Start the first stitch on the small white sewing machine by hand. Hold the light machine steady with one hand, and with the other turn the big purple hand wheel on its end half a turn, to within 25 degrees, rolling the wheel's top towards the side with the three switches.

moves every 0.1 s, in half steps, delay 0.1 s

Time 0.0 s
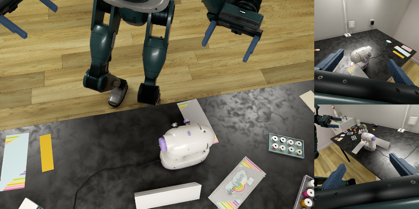C560 R427631386579541455452497412110e361666454 L550639372454532417414508551110e570683461

hold
R500506500 L500506500
R500520500e500520502 L500520500e498518502
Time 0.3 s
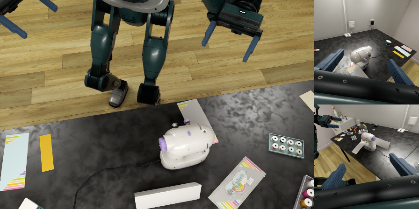C560 R427632386579541455452497412110e361666454 L550640372454532417414508551110e570683461

R500536500e500536500 L500536500e500536500
R500542500e500544498 L500542500e502544498
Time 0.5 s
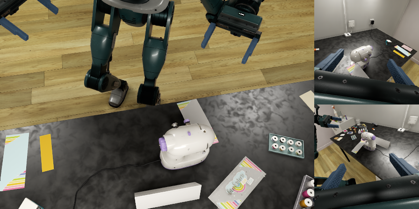C560 R427635386579541455452497412110e361667455 L550643372454532417414508551110e569685461

R500536500e498540496 L500536500e504540496
R500524500e498528496 L500524500e506528497
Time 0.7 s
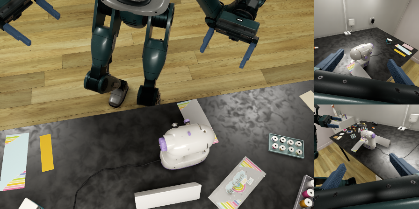C560 R427639386579541455452497412110e361672455 L550647372454532417414508551110e569689461

hold
R500502500
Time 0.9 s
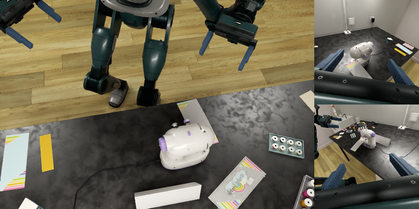C560 R427641386579541455452497412110e361676454 L550649372454532417414508551110e570693461

hold
hold
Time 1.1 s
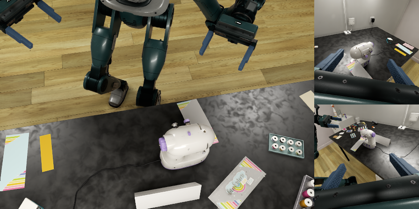C560 R427641386579541455452497412110e361676454 L550649372454532417414508551110e570693461

hold
R515506489496498504462 L499504494502502494500
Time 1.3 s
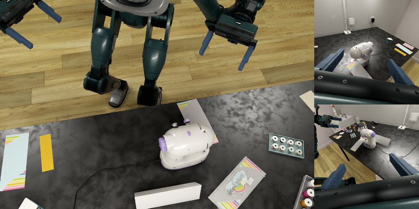C560 R427641386579541455452497412110e361676454 L550649372454532417414508551110e570693461

R532514475491494509500 L497508486507506489500
R556524454485490515500 L494514471512510479500
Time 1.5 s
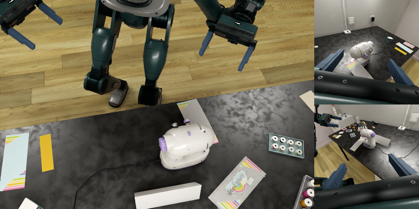C560 R429642385579542456454494412101e362676453 L550650371454534418415510552110e571692460

R573532438478486520500 L491516463514514473500
R586536429476484522500 L490516457517516467500
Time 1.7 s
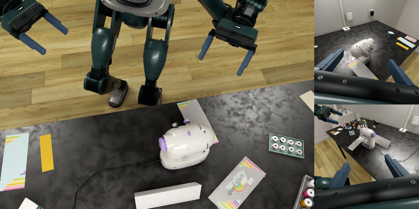C560 R436645379578544456458485410083e364676448 L549651368454542422419515556110e576689457

R591536425478486524500 L490516453519516465500
R593536423478486524500e564494427 L490514449519516465500
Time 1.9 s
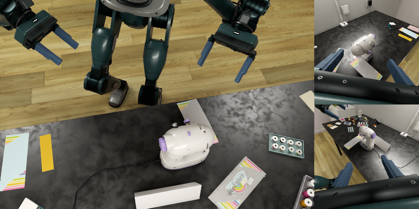C560 R446650371577548457466474410072e369676440 L548653363455553428425521563110e584682452

R593536423476486522500e570494434 L490514449519516467500
R593538423476486522500 L490514449517516467500
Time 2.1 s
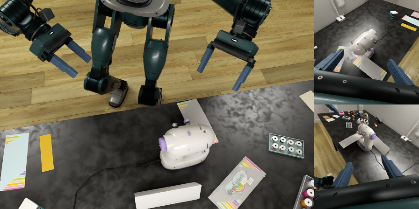C560 R456654363575551458474464411072e376675432 L547655357458564435432525569110e592673445

R593538421476486522500 L490514449517516465500
R593538421476486522500 L490514449517516465500
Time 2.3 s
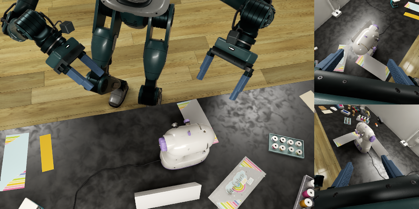C560 R466658355573554457483454413072e384674425 L546657352463573442440529574110e597662438

R591540423476484522500 L490516453519518467500
R589542425476484522500 L492522457519518467500
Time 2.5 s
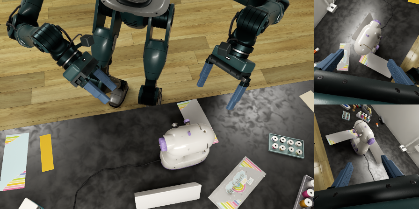C560 R476662346571556457492446417072e391671419 L545659346470581450448530580110e601649430

R586542429476486522500 L493526459517516467500
R575542438478488522500e579474468 L495528467514514471500
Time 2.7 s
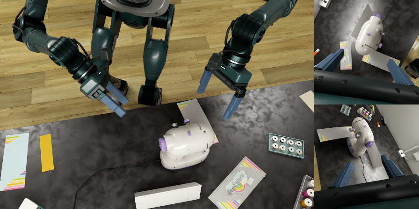C560 R486667338568558456502438421072e399667414 L545661342478588458458530585110e602631424

R563538447480488520500 L494528475512512477500
R545530464485492515500 L495526486507510485500
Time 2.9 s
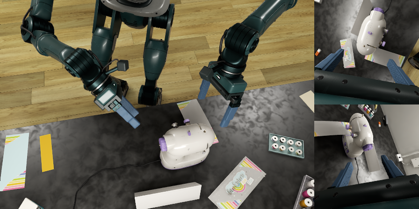C560 R494672332566561455512433427072e408664410 L544665338486592464465530589110e599615419

R526520478489496507500 L497520492505506490500
R511510489496498504500
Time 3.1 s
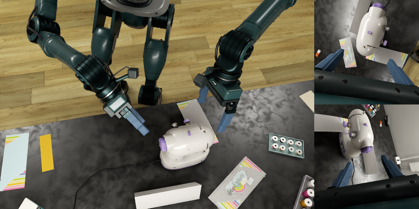C560 R498674329564561454517430431072e414662408 L544667337490594466470529591110e595608415

R502504496
L498500500500500500500
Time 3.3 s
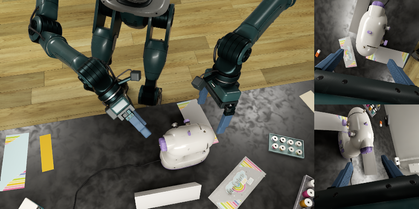C560 R498675328564562454519429432072e416661408 L544668337491594467470529591110e594606414

R500500500
hold
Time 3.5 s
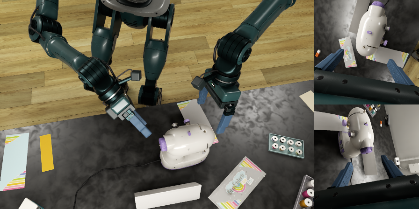C560 R499675328564562454519429432072e416661408 L544668337491594467470529591110e594606414

R502500498500500498485 L500504500500500500497
R504504496 L502518496
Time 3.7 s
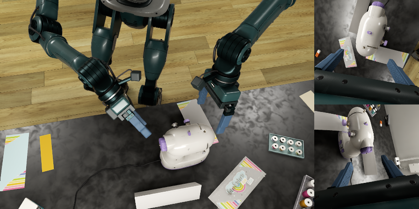C560 R499675328564562454518429432072e416661408 L544668337491594467470529591110e594606414

R509512491 L503536490500500500497
R517518485 L501558482
